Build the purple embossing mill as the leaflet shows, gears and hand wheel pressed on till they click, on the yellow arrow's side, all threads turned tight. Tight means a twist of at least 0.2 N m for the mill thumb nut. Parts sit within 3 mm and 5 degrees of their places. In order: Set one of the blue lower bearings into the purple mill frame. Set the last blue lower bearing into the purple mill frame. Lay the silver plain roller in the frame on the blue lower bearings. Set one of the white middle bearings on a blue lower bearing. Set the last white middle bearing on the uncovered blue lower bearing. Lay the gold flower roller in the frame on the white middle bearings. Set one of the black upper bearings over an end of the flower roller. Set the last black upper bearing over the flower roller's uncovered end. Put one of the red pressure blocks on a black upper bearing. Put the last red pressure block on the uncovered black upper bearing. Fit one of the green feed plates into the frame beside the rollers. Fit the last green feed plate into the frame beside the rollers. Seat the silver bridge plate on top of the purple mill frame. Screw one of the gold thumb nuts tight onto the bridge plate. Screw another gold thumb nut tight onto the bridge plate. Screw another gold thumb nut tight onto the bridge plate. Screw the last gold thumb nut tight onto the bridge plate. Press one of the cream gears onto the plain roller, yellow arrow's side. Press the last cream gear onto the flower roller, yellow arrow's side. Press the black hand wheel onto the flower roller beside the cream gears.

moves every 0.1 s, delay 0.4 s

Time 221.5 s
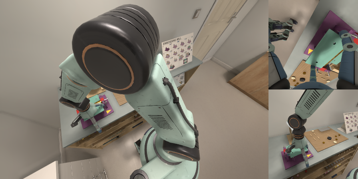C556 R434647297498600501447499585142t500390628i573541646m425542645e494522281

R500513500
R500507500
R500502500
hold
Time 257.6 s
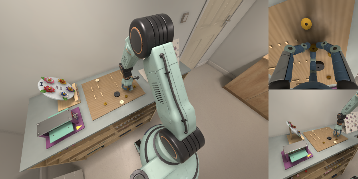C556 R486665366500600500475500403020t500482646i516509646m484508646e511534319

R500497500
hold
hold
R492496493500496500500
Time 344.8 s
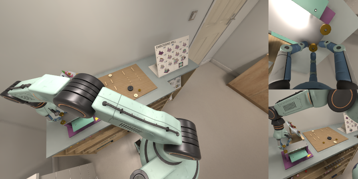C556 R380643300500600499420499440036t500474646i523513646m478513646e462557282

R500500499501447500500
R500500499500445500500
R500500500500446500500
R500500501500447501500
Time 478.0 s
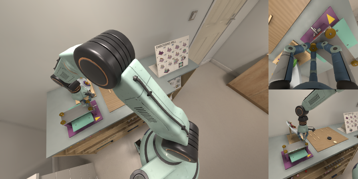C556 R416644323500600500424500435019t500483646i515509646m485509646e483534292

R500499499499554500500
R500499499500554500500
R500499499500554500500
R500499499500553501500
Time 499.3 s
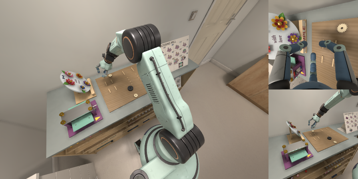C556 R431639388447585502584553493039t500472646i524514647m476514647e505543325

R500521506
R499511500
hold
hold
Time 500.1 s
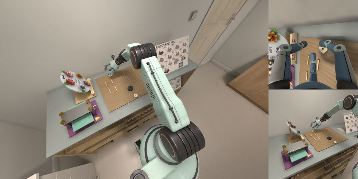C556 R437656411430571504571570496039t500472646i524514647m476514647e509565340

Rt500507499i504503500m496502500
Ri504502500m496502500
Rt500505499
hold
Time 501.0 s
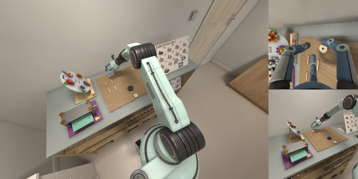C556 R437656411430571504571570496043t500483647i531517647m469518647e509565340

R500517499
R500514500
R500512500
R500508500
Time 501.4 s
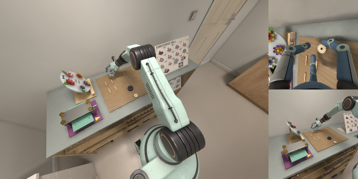C556 R437660410430571503571570497043t500483647i531517647m469518647e508567341

hold
Ri500501500
Rm501502500
Ri491495500m507498500
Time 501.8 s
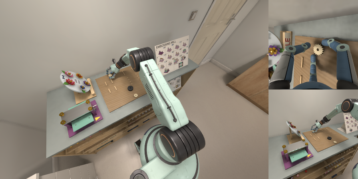C556 R437666410430571503571570497043t500483647i531517647m469518647e508571342

Ri490495501m510496501
Rm509496501
hold
Ri497499500m504498500
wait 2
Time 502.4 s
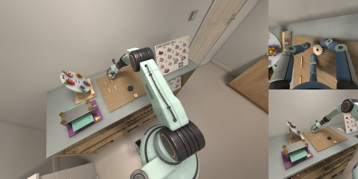C556 R437667410430571503571570497036t500483647i525514647m474516647e508572343

Rm503500500
hold
hold
R500495500m503500499
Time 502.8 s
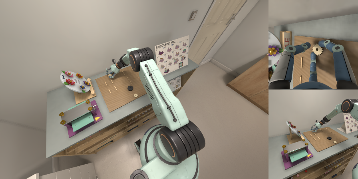C556 R437667410430571503571570497031t500483647i523513648m477513648e508572342

R500488500
R501482500
R501479500
R500481500
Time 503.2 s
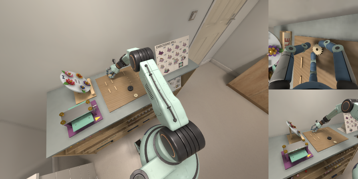C556 R437666410430571503571570497031t500483647i523513648m477513649e508572342

R499485500
R500492500
R500497500
hold
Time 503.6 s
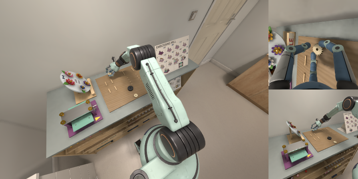C556 R437659410430571503571570497031t500483647i523513648m477514648e508567341

hold
R500497495504495500500
R500493490508490500500
R500491484512485499500
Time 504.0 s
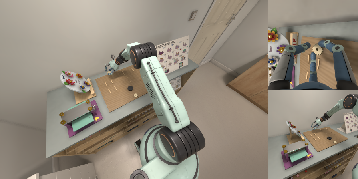C556 R437655410430571503571570497031t500483647i523513648m477514648e509564340

R500491479516480499500
R500490476518476499500
R499490475519475499500
R499490475519475500500
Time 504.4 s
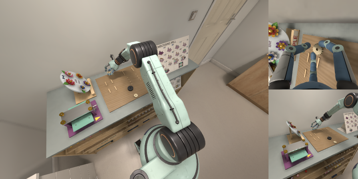C556 R437653407430571502571570510031t500483647i523513648m477514648e509562339

R500490475518475501500
R500490475518475501500
R499491475518475501500
R499493475519474502500
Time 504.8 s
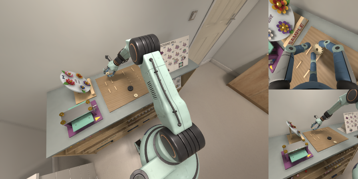C556 R436649397431572497560560553031t500483647i523513648m477514648e509554334

R499495475518475502500
R500496475518475503500
R500496475518474503500
R499497475518474503500
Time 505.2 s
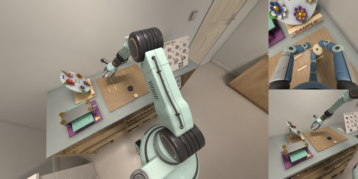C556 R436645385432573492532540586031t500483647i523513648m477514648e509546329

R499498475518474504500
R500497475518475505500
R500497475517475505500
R500497475517475505500
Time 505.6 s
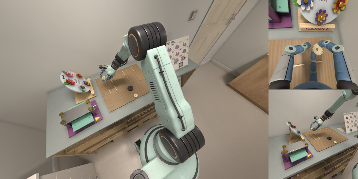C556 R436643375433573487500517598031t500483647i523513648m477514648e509541325

R499497476517475506500
R499497476517474506500
R500497475517475506500
R500496475517475507500
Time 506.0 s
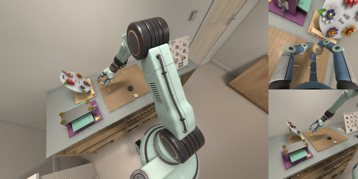C556 R436642363434573481458486589031t500483647i523513648m477514648e508536321

R500495475517474508500
R499495475517474509500
R499494475517475509500
R500494475517475509500
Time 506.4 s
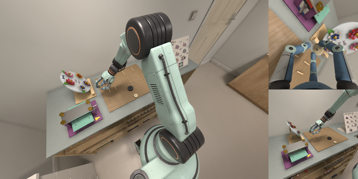C556 R436640351436572475431460560031t500483647i523513648m477514648e508533316

R500493475516475509500
R499494474516475510500
R499496476516476510500
R500507480513479509500
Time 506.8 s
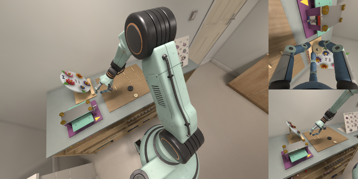C556 R435638340437572469422439518031t500483647i523513648m477514648e508529312

R500518483510483507500
R499526491506490504500
R500529497
R500531500
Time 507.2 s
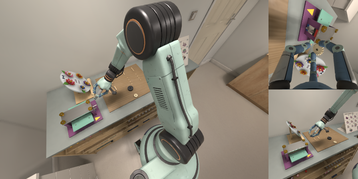C556 R435636329439571464434430474031t500483647i523513648m477514648e509526307

R500531500
R500530500
R500529500
R500526501
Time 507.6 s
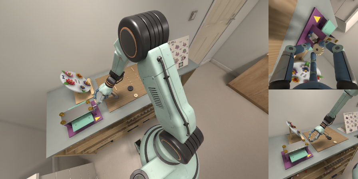C556 R435648326440570461442429461031t500483647i523513648m477514648e504530311

R500521501
R501512500
hold
hold
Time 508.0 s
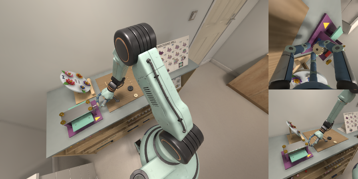C556 R435661326440570461442429461031t500483647i523513648m477514648e499539317

hold
hold
R496500497501500501500
R494501494
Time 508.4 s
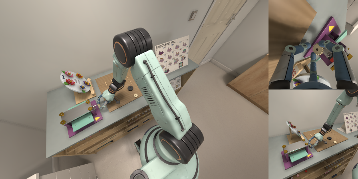C556 R435665326440570462441429461031t500483647i523513648m477514648e497543320

R493501494501501501500
R494501495
R496501497
hold
R500500500
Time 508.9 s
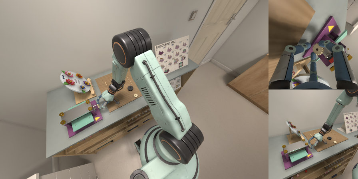C556 R434665324439570462442429461031t500483647i523513648m477514648e496543319

hold
hold
R499499500
R498499499
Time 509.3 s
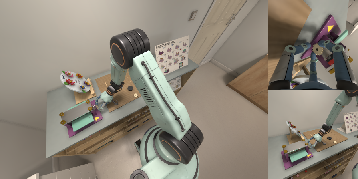C556 R432666323439570463442429461031t500483647i523513648m477514648e495543318

R498500499
R497500498
R496500498
R496500498
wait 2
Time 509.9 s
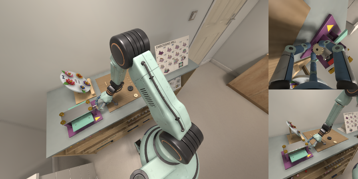C556 R431666323439570463442429461031t500483647i523513648m477514648e495543318

hold
hold
hold
R498500498
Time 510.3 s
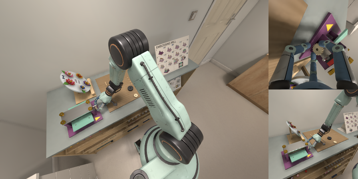C556 R430666322439570463442429461031t500483647i523513648m477514648e494543317

R495500496
R494500496
R495500497
R496500498
R498500499
R502500501
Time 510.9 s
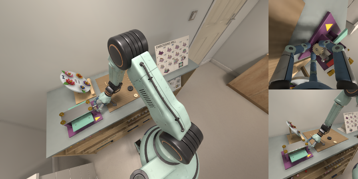C556 R429666321439570463442429461030t500483647i523512648m478513648e494543317

R505500503
R506500504
R506500504
hold
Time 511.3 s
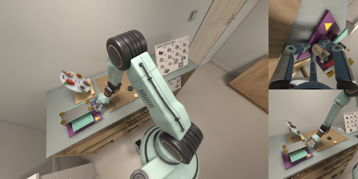C556 R428666321439570463442429461030t500483647i523512648m478513648e493543316

hold
Rm504499500
Rm506498500
Ri499500500m506498500
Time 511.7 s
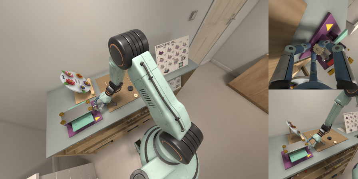C556 R430666322439570463442429461030t500483647i522512648m478514648e494543317

Ri497499500
Ri496498500
Ri495498500m504499499
hold
R497500498
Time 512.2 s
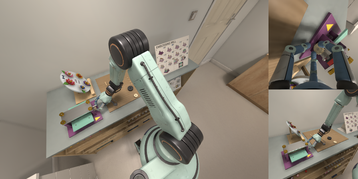C556 R430666322439570463442429461027t500483647i521512648m481513649e494543317

R495500497
R496500497i497500499
Rm503501499
hold
hold
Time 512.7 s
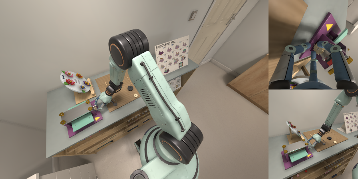C556 R430665322439570463442428461025t500483647i519511649m481512649e494543317

Ri510506500m489506500
Ri509505499m491506499
R498501499i508505498m491506499
Ri510506499m490506499
Ri506505500m495504500
Ri503503501m498502500
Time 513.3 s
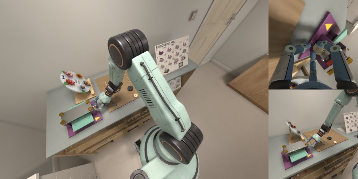C556 R429665321439570463442429461025t500483647i519509648m480510648e494543317

Ri500501500
hold
hold
R509497505i500501500
